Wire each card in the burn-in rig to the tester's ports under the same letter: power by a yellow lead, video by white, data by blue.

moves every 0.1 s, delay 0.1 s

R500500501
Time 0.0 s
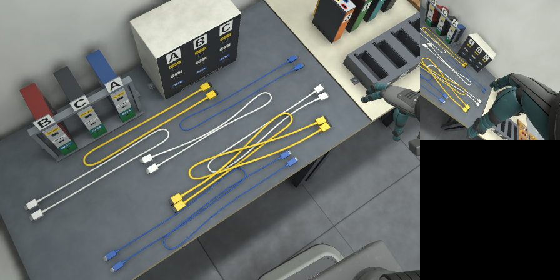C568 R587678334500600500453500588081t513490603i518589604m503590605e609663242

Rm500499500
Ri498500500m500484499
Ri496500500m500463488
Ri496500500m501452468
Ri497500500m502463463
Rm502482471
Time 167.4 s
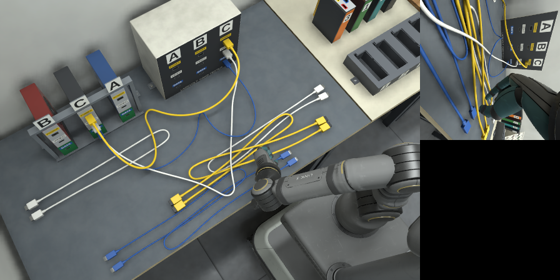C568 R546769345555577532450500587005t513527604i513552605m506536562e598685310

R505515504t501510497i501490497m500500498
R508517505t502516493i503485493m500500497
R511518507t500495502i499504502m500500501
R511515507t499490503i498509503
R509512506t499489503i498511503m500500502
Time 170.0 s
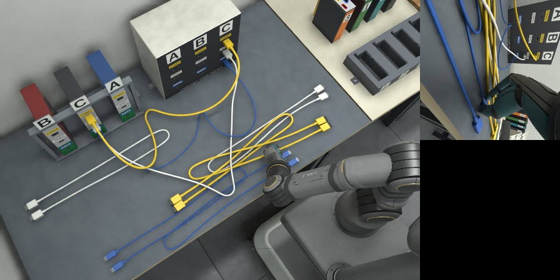C568 R554778350555577532450500587005t512526605i513552606m505536562e599685310

Rt504529486i506473485
Rt503526489i505476488m500500497
Rt503527487i505474486m500500497
Rt503525489i505476488
Rt504527487i506473486m500500497
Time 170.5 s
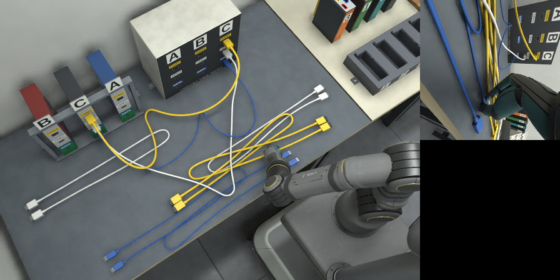C568 R554778350555577532450500587003t513527604i513549605m505537558e599685310

hold
Rt503525489i505476488m500500497
R500499501t504527488i506473486
R500496501t503521492i504479491m500500498
R499490504500498500500t502517493i503482492m500501498
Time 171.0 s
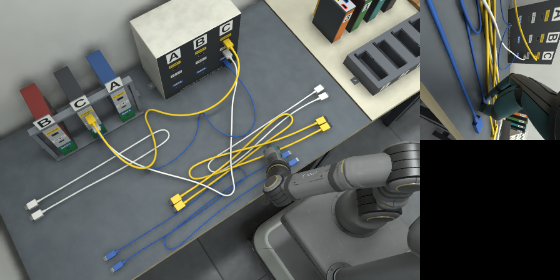C568 R554778350555577532450500587003t513527604i513550605m506537554e599685310

R498480508500496500500t501512496i502488495
R495472513500492500500i502487495
R492465519500487500500
R488465523500483500500
R485469526500479500500
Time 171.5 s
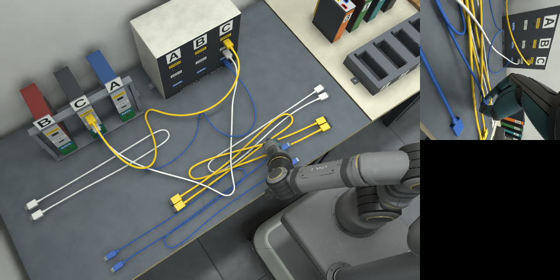C568 R552769354552577537442500581005t512527604i513550605m506538552e606684310

R483475527501478500500
R481481527501476500500t502514496i503486495
R480484528501475500500t502513496i502487496
R479486528500475500500
R480487527500476500500t502516495i502484494e510501504
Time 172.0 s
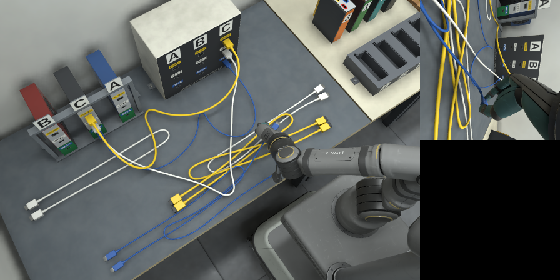C568 R544760365538577552420500559005t513527604i514550606m506538552e615684310

R482488525500478500500t502519493i503482492
R485490520500481501500t501513496i502487495
R489492515500486501500
R493495510500491501500
hold
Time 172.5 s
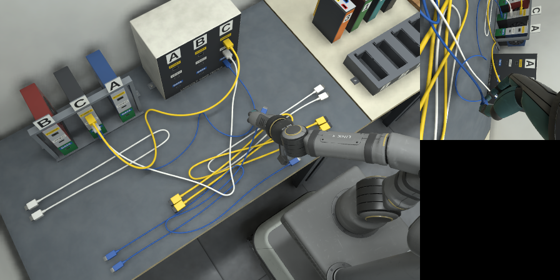C568 R537756373523577560407500536004t513527604i513550605m506538552e618684311

R499499503
hold
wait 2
B500504500
B500514500
B500529500
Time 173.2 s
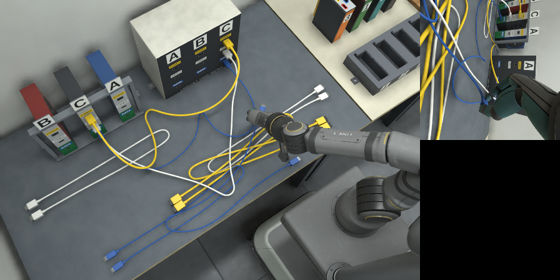C568 R537755374521577560406499534005t513527604i513550605m506538552e618684311

B501544499
B501556499
B501562499
B500563500
B500559500
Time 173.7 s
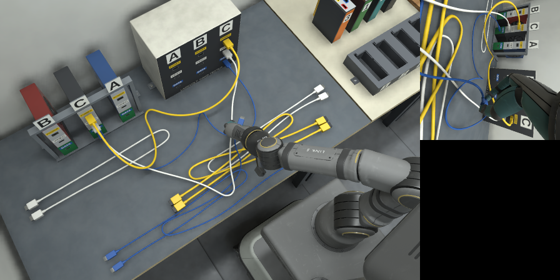C568 R518755362521577560406499534005t512527604i513550605m506538552e599684299

B500550499
B501538499
B501522500
hold
hold
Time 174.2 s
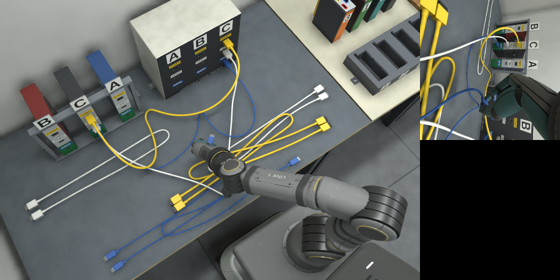C568 R498755350521577560406500534005t512527604i513550605m506538552e580684287

hold
hold
hold
hold
hold
